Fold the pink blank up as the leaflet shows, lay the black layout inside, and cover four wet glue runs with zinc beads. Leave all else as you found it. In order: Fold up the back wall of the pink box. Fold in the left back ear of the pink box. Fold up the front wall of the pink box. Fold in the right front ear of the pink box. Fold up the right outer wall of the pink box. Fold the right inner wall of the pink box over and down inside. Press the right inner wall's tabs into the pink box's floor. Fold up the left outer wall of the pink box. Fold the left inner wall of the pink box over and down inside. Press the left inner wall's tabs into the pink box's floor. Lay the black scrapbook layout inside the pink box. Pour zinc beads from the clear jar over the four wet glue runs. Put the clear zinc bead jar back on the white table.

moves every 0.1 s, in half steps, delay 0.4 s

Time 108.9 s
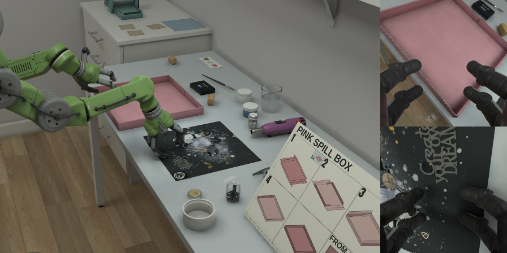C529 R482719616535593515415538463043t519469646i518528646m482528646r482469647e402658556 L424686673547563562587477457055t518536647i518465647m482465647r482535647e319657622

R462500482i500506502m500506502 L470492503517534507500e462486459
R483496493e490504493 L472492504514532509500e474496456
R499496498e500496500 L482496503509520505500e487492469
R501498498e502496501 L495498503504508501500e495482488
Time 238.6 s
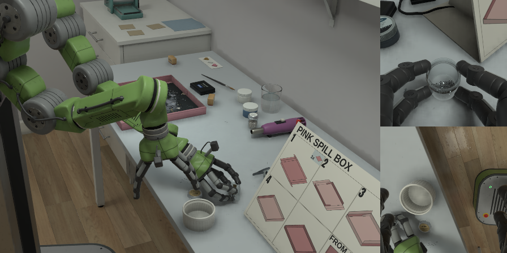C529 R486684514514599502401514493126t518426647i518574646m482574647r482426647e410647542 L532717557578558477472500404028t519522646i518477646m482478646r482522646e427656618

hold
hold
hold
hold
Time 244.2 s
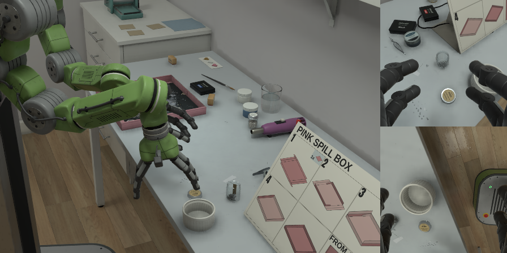C529 R486684514514599502401514493126t518426647i518574646m482574647r482426647e410647542 L499679566578558477472500404060t519538646i518462646m482462647r482538646e401655639

hold
hold
hold
hold
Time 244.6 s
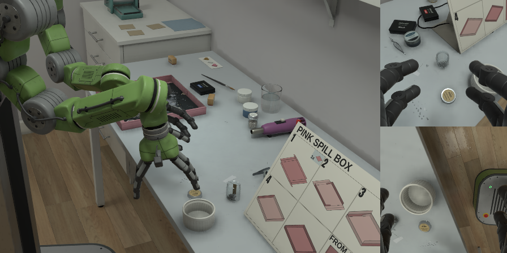C529 R486684514514599502401514493126t518426647i518574646m482574647r482426647e410647542 L499679566578558477472500404060t519538646i518462646m482462647r482538646e401655639

hold
hold
hold
hold
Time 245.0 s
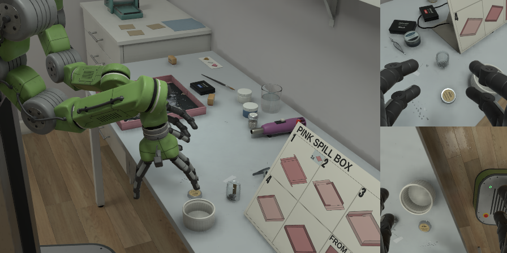C529 R486684514514599502401514493126t518426647i518574646m482574647r482426647e410647542 L499679566578558477472500404060t519538646i518462646m482462647r482538646e401655639

hold
hold
hold
hold
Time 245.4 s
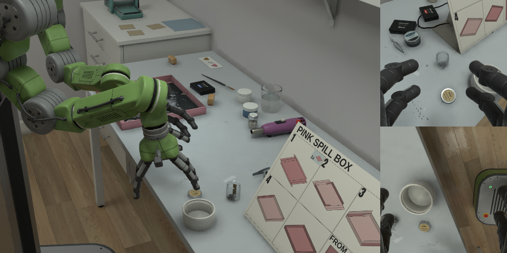C529 R486684514514599502401514493126t518426647i518574646m482574647r482426647e410647542 L499679566578558477472500404060t519538646i518462646m482462647r482538646e401655639

hold
hold
hold
hold
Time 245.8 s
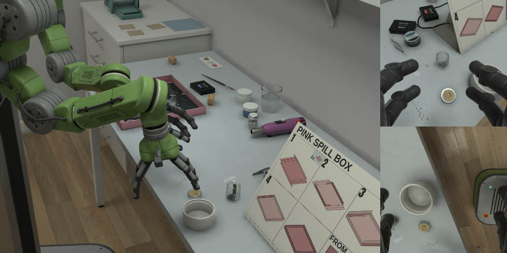C529 R486684514514599502401514493126t518426647i518574646m482574647r482426647e410647542 L499679566578558477472500404060t519538646i518462646m482462647r482538646e401655639

hold
hold
hold
hold
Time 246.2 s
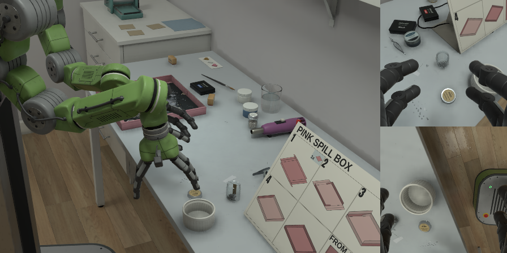C529 R486684514514599502401514493126t518426647i518574646m482574647r482426647e410647542 L499679566578558477472500404060t519538646i518462646m482462647r482538646e401655639

done
